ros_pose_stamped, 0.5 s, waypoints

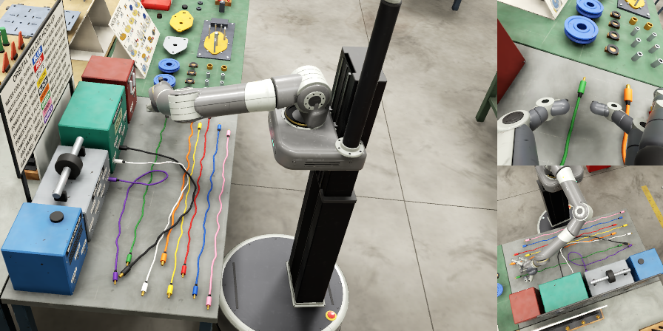R 515 -503 43, -5 -68 -73, -99 -7 14, 33, tips 0 -29 158, 30 124 157, 0 27 160, -30 125 157. Base. Camera 465 1417 1490, -13 -73 -67, -99 8 9
pose: {position: {x: 0.5150, y: -0.5034, z: 0.0430}, orientation: {x: 0.698, y: -0.617, z: 0.219, w: 0.291}}
gripper: {position: 0.0325}
thumb: {thumb_x: 0.0000, thumb_y: -0.0293, thumb_z: 0.1581}
index: {index_x: 0.0303, index_y: 0.1242, index_z: 0.1573}
middle: {middle_x: 0.0000, middle_y: 0.0265, middle_z: 0.1601}
ring: {ring_x: -0.0303, ring_y: 0.1246, ring_z: 0.1571}
base: {forward: 0.0000, left: 0.0000, turn_left: 0.000}

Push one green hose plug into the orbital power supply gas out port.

pose: {position: {x: 0.5120, y: -0.5131, z: 0.0361}, orientation: {x: 0.684, y: -0.636, z: 0.206, w: 0.292}}
gripper: {position: 0.0324}
thumb: {thumb_x: 0.0000, thumb_y: -0.0300, thumb_z: 0.1586}
index: {index_x: 0.0303, index_y: 0.1244, index_z: 0.1571}
middle: {middle_x: 0.0000, middle_y: 0.0264, middle_z: 0.1601}
ring: {ring_x: -0.0303, ring_y: 0.1249, ring_z: 0.1569}
